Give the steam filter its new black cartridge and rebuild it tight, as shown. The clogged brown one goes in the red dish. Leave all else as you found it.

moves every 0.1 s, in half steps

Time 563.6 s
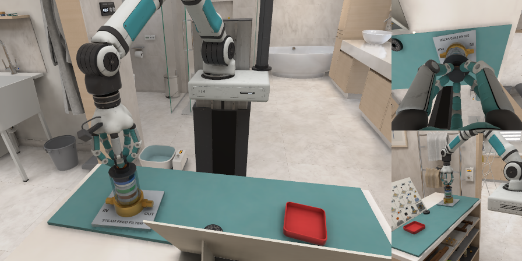C527 R446586385500600501466499594032t500476647i523493647m514520647r486520647l477493647e490476464

R501500503500422500500t500513492i480506488m488483488r512483488l519506488
R501498503500402500500l519507489
R499496502501398498500l518507490
R499496502501396498500r512485490
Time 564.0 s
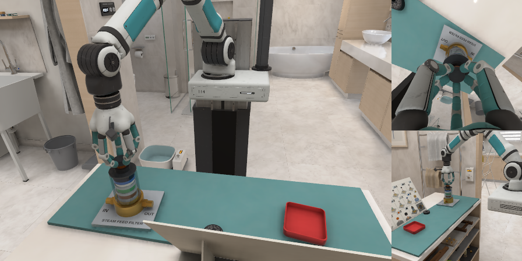C527 R446586385500600501414500551030t500477646i522494646m513519646r486518646l478492646e490477464

R501496503498396499500
R501496503498398499500
R501496503500398500500
R501496503500396500500
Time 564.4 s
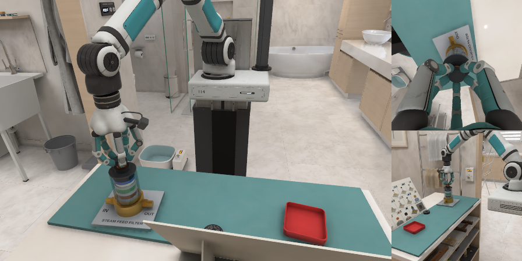C527 R446586385500600500403500475030t500477646i522494646m513519646r486518646l478492646e490476465

R501496503500396500500
R501496503500398500500i481504490l518508490
R501496503500398500500
R501496503500396500500
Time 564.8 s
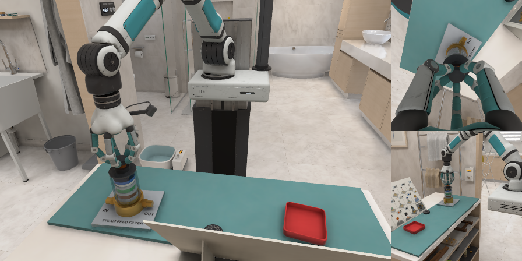C527 R446586385500600500450500413030t500477646i522493646m513519646r486518646l478493646e490476465

R501496503500396500500
R501496503500398500500
R501496503500398500500
R501496503500396500500
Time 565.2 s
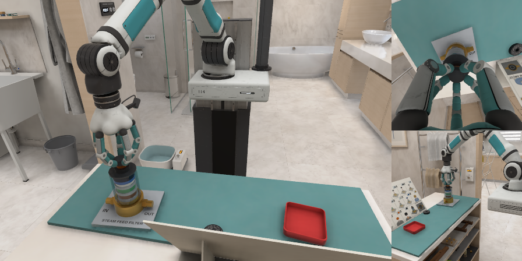C527 R446586385500600500527500404030t500477646i522493646m513519646r486518646l478493646e490476465

R501496503500396500500
R501496503499396502500
R501496503499396502500i481504489m490484490r513485489
R499496502500398500500
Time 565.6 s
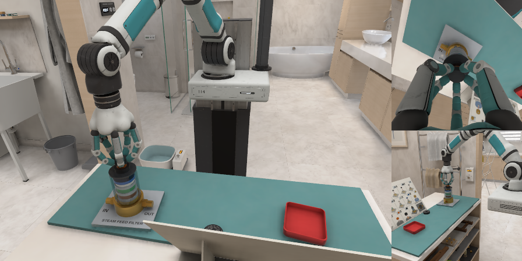C527 R446586385500600500588500453030t500477646i522493646m513518646r486518646l478493646e490476465

R499496502500398500500
R501496503500396500500
R501496503500396500500
R499496502500398500500
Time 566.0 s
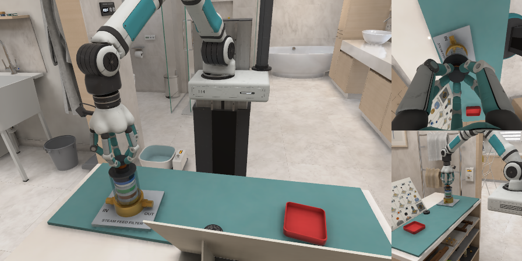C527 R446586385500600500595500530030t500477646i522492646m514518646r487519646l478493646e490476465

R499496502500426500500
R501496503500468500500
R499496502498492499500
hold
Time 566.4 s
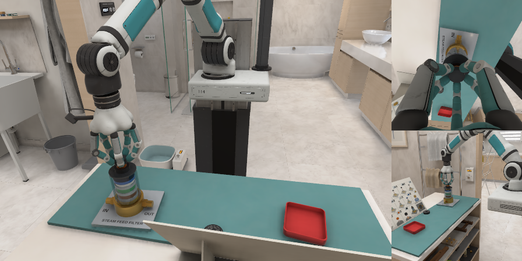C527 R446586385500600500580500560030t500477646i522492646m514518646r487519646l478493646e490476465

hold
Ri481505490l519506489
hold
Rt500509495i486504493m492489493r508489493l513504493
Rt500503499i496501498m498497498r502497498l504502498
R501496503500502500500t500499500i500499500m500501500r500501500l499500500
Ri500499500
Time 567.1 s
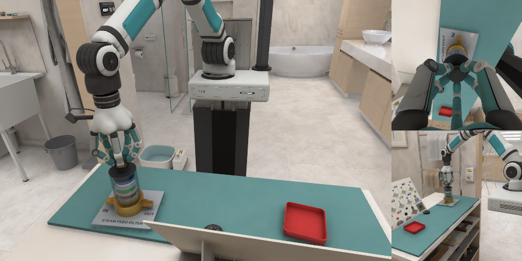C527 R446585385500600500580500559033t500475646i524492646m515520646r486520646l477493646e490476465

R501498503500502500500t500499500i500500499m500500499r500500499l499500500
Ri500500499
R499498502500512500500t500497500i503499500m502502500r498502500l497499500
R499498502500550500500t500495500i504499500m503504500r497504500l496499500
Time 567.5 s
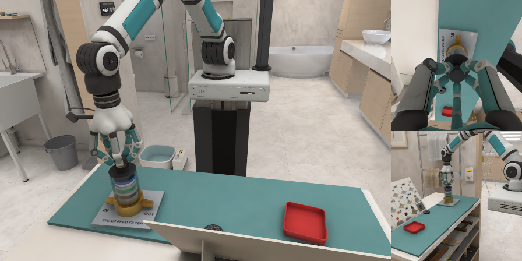C527 R446585385500600500586500551037t500473646i525491646m516521646r485521646l475492646e490476465

R501498503500586500500t500497500l497499500
R501498503500600500500t500498500l497499500
R499498502500604500500i502500500r499501500
R499500504500604500500t500499500m500501500r499501500
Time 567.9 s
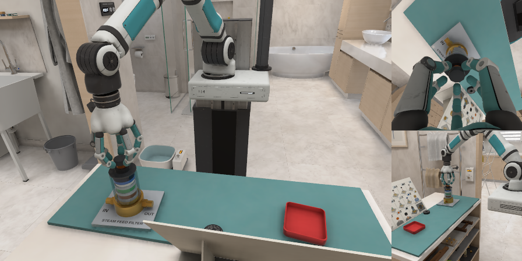C527 R446585385500600500597500477044t500470646i528491646m518524646r483524646l472491646e490476465

R501500504500602500500m500501501r499501501
R501498503500602500500
R500496500500604500500
R499498502500604500500
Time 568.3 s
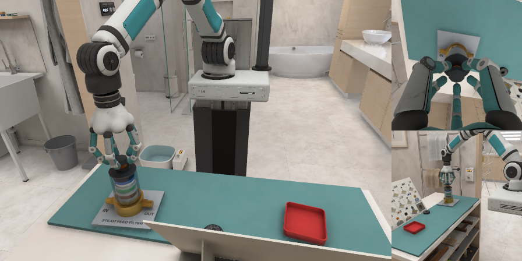C527 R446585385500600500551500414045t500470646i529491646m518525647r482525647l471491646e490476465

R501500503500602500500l499499500
R501498503500602500500
R499498502500602500500
R499498502500602500500
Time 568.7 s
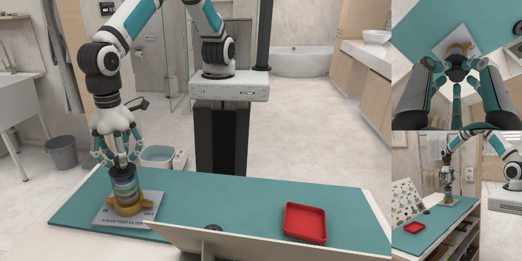C527 R446586385500600500475500403045t500470646i529491646m518525647r482525647l470490646e490476465

R499498502500604500500
R501498503500604500500
R501498503500602500500
R499498502500602500500
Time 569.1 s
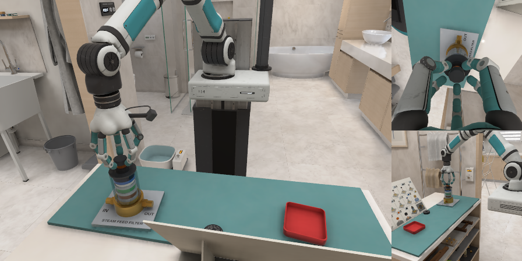C527 R446585385500600501414500450045t500470646i529491646m518525647r482525647l470490646e490476465

R499498502500604500500
R499498502498604499500
R499498502497602501500
R501498504500602500500
